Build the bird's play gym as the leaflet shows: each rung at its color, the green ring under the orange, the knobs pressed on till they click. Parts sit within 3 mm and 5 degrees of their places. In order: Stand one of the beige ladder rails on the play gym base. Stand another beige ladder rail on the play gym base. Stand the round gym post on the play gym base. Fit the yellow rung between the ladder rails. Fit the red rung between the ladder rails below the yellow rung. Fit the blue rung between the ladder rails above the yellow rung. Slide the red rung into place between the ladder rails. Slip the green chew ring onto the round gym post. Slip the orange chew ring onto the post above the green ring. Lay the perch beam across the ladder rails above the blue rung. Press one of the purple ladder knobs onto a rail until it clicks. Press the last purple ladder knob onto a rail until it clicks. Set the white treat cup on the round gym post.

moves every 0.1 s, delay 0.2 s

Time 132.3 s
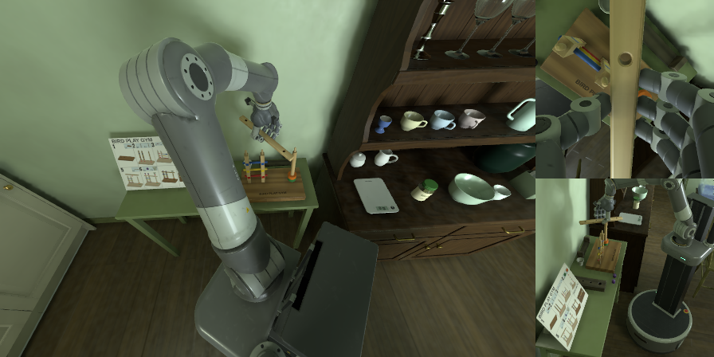C551 R497636418502598520570484570022t500476675i530520677m500521678r470521678e465532317 E438552

R506504499497482497500
R507504499496482498500
R507505499496482498500
R507507500496482498500
R506508499496482499500
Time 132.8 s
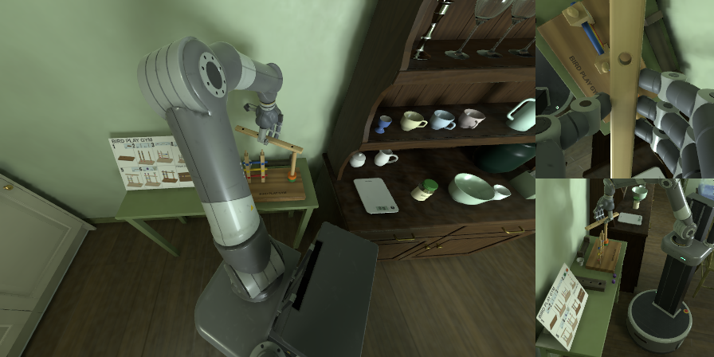C551 R500639418501599514540487590022t500476675i530520677m500521678r470521678e470533321 E438552

R507508499496482499500
R507510500495482499500
R507512500495482500500
R505516500496486500500
R504516500497491500500
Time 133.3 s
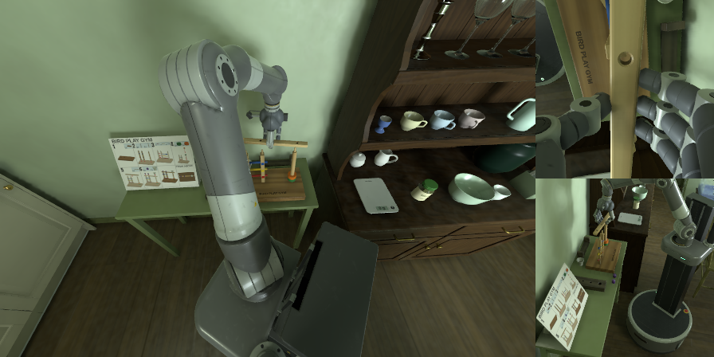C551 R504644417500600506506494600022t500476675i530520677m500521678r470521678e473535327 E438552

R502510499499495500500
hold
hold
R500499500
hold
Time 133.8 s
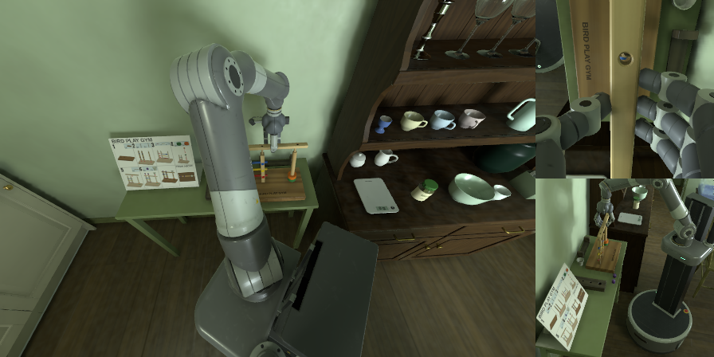C551 R505650417499600502494498600022t500476675i530520677m500521678r470521678e475538332 E438552

R500503500
R500505500
R500509500
R500512501
R500515501
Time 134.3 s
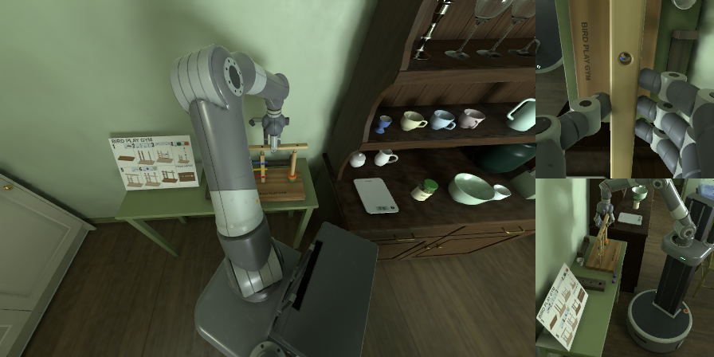C551 R505651417499600502494497600022t500476675i530520677m500521678r470521678e475538332 E438552

R499516500
R499514499500500500500
R500515499499500500500t500525490i500488496m500488496r500487496
R500514500
hold
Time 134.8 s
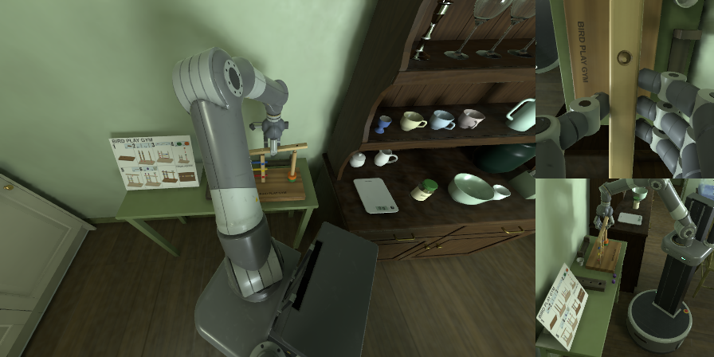C551 R505656418500600503494497600022t500475675i530519677m500520677r470520677e474540335 E438552

Ri500486495m500488496
Rt500511496i500488497m500491498r500493499
Ri500488496r500492498
Rt500511496m500492498
R500496500t500510496i500492497m500495498r500496498
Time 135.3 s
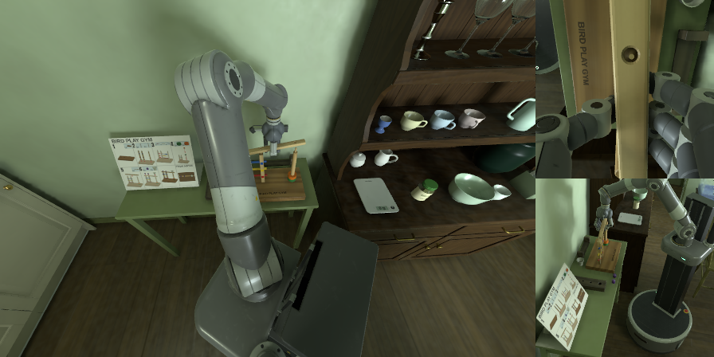C551 R505660417500600502494498600000t500489671i530512676m500510675r470509675e474542336 E438552

Rt500504498i500498499m500499499r500499500
Rt500500499i500502500m500502500r500502500
Rt500498499i500503500m500503500r500504501
Rt500497499i500504500m500504500r500505500
Rt500497499i500504500m500504500r500505500
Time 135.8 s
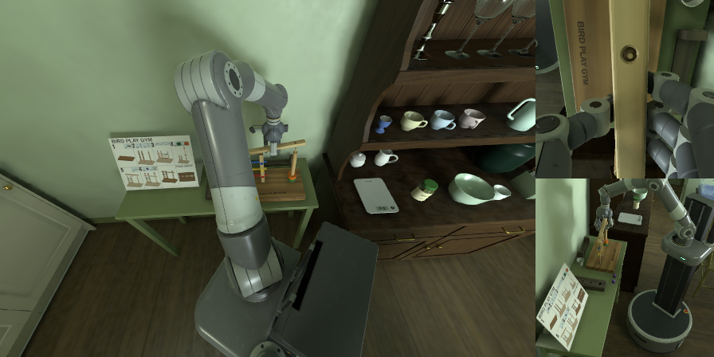C552 R505660417500600502494498600002t500486672i530514676m500512675r470510675e474542336 E438552

Rt500485502i500514501m500515501r500516502
Rt500478503i500518501m500519502r500518503
R500500499t500476503i500517501m500522502r500516503
Rt500489502i500507501m500511501
Rt500498501m500503501r500505501
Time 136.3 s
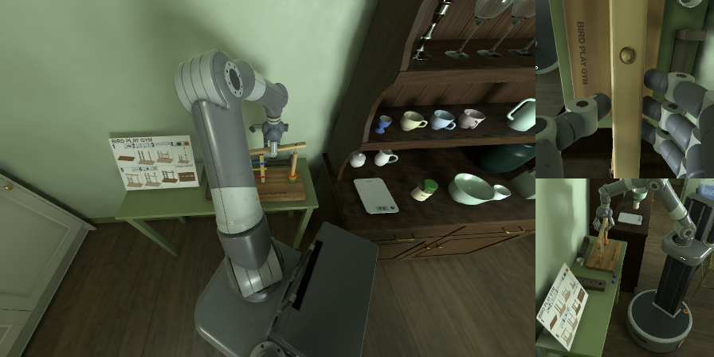C551 R505659417500600502494498600035t500470674i530530677m500528677r470526677e474541336 E438552

Rm500498500
Ri500499500
hold
Rm500499500
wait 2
R503498501500500499500
R507496501500499498500
R511494502500498497500
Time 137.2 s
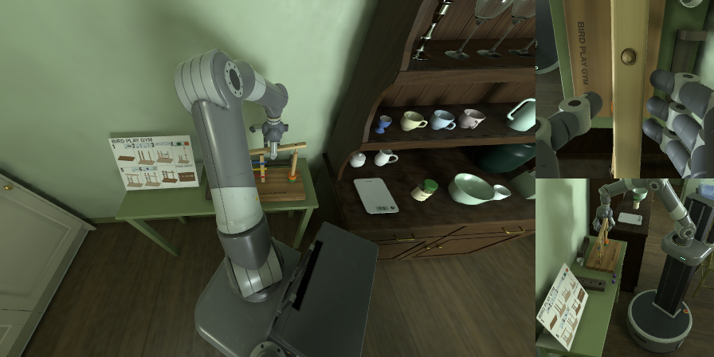C551 R506659417500600502494498600046t500464676i530534678m500534678r470533678e474541336 E438552

R514492502499498495500
R515491503499498495500e495503502
R514492503500498495500
R512494502500499496500
R509495501499499497500
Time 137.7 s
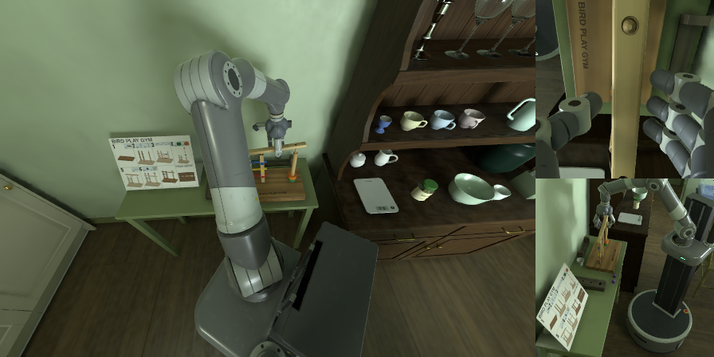C551 R513655419507600501491499600046t500464676i530534678m500534678r470533678e473542336 E438552

hold
hold
R500500500
Rt500505500i500495500m500496500r500494500
hold
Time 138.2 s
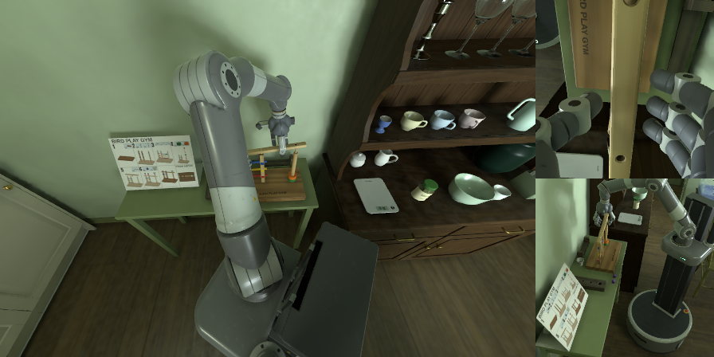C551 R516654419510599501489500599046t500464676i530534678m500534678r470533678e473542337 E438552

Rt500505500i500495500m500495500r500494500
Rt500505500i500495500m500496500r500494500
Rt500505500i500495500m500496500r500494500
Rt500505500i500495500m500496500r500494500
Rt500505500i500495500m500496500r500494500
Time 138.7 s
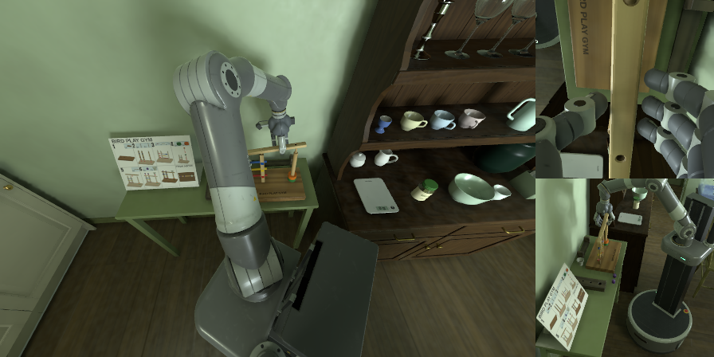C551 R516654419510599501489500599034t500470676i530527678m500528678r470525678e473542337 E438552

Rt500505500i500495500m500496500r500494500
Rt500499500i500495500m500496500r500499499
Ri500500499m500496500r500500499
Ri500501499m500496500
Rm500496501
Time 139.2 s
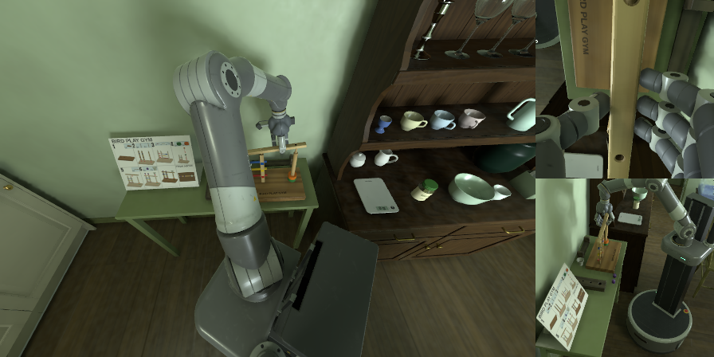C551 R516654419510599501489500599026t500472676i530522678m500522678r470521678e473542337 E438552

Rt500506498i500497499m500499499r500497499
Rt500516494i500491498m500494497r500492497
Rt500524490i500487496m500489495r500488495
Rt500525490i500487496m500487495r500487495
Rr500487496
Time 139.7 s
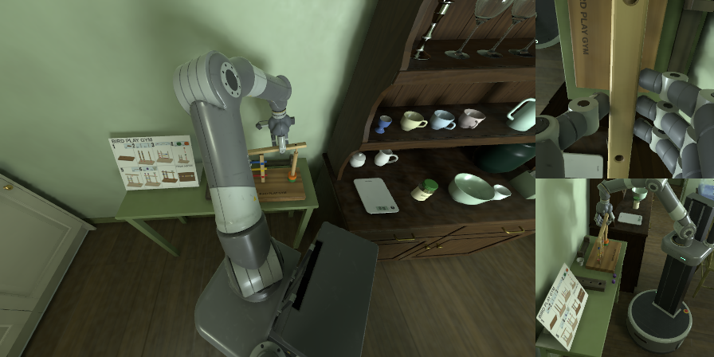C551 R516654419510599501489500599023t500474675i530521677m500521678r470520678e473542337 E438552

hold
Ri500487496
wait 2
R501500499501501500500
R502500498502501500500
R502499497502501500500
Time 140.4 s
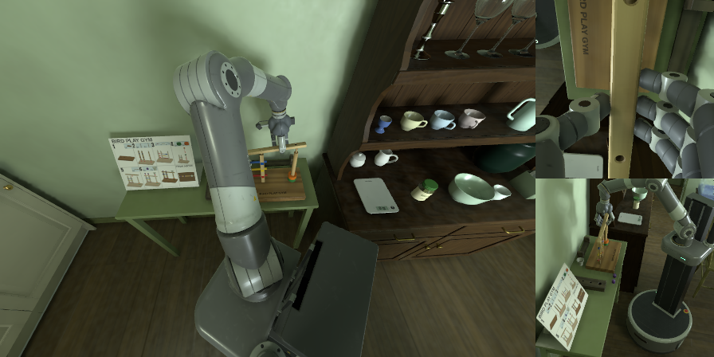C551 R516654419510599501489500599022t500475675i530521677m500520677r470520678e473542337 E438552

R502499497502502500500
hold
R501499500
hold
hold
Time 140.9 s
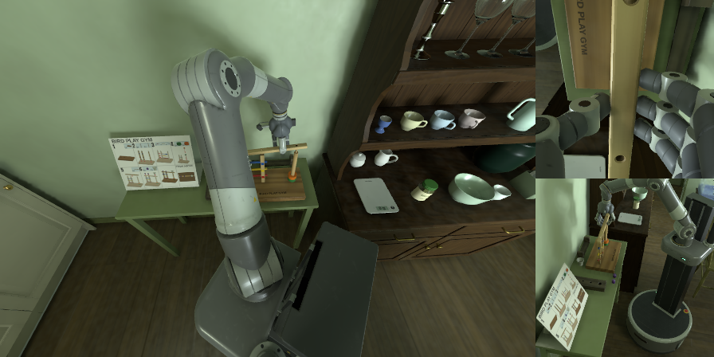C551 R517654418510599504492497600022t500475675i530521677m500520677r470520678e473541335 E438552

hold
hold
hold
hold
hold
hold
hold
hold
hold
hold
hold
hold
Rt500523491i500486495m500487495
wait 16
Rt500522492r500486495
hold
hold
hold
hold
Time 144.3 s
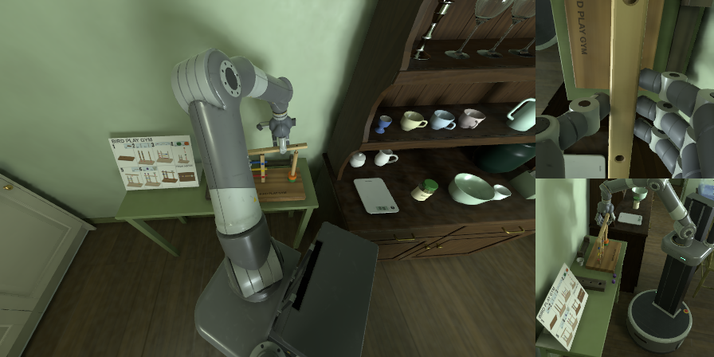C551 R517654418510599504492497600022t500475675i530520677m500520677r470520678e473541335 E438552

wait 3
R500501500
R501502500500500501500
R501504499500500503500
R501505499501500504500
R500506500501500504500
R501506500500500503500
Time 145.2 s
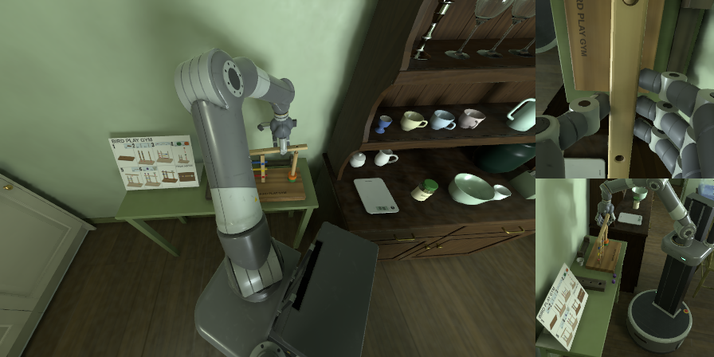C551 R517655418507600504492497600022t500475675i530520677m500520677r470520678e474541336 E438552

R501506500500500503500
R501506500501500504500
R501505499501500503500
R501503499500500502500
hold
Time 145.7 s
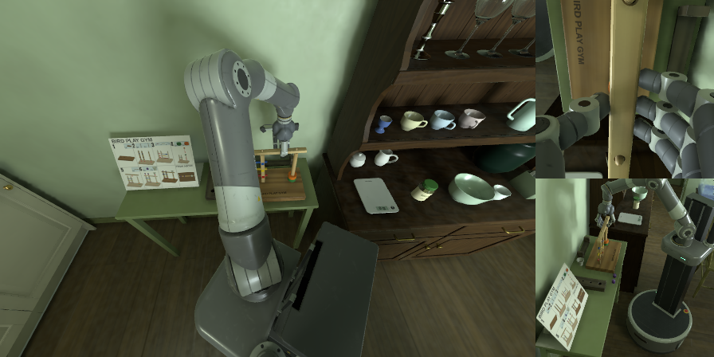C551 R517659418500600505492495600022t500475675i530520677m500520677r470520678e478542338 E438552

hold
hold
Rt500514495i500495498m500491497r500495498
Rt500500504i500511504m500510504r500511504
Rt500466509i500561503m500539507r500562503
Rt500444505i500590488m500554504r500591488
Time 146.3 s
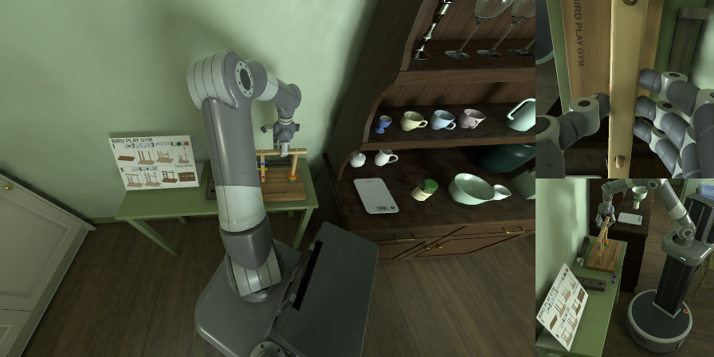C551 R518659418500600505492495600023t500474675i530521677m500520678r470520678e479542338 E438552

Rt500442498i500583477m500548499r500576482
Rt500458492i500541482m500533494r500548476
Ri500516489m500521495
Ri500510492m500512496r500513490
hold
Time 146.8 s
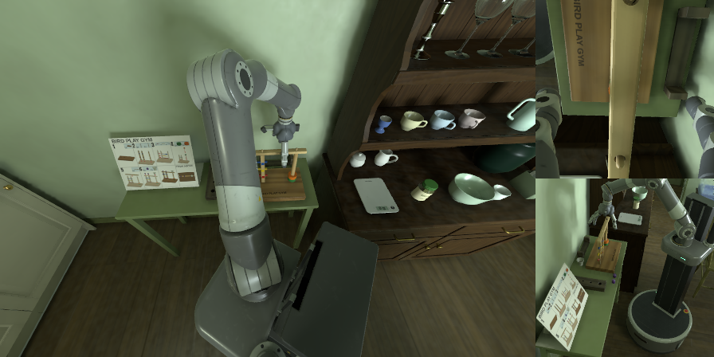C551 R518659418500600505492495600144t500414679i530615664m500582681r470616664e479542338 E438552

R496498498501503500500t500506499m500493499
R491493495503508501500t500511499m500489500
R486491492505513501500i500501499m500489500
R483491489506516500500t500508499m500489500
R480494489506518501500t500507499m500489499
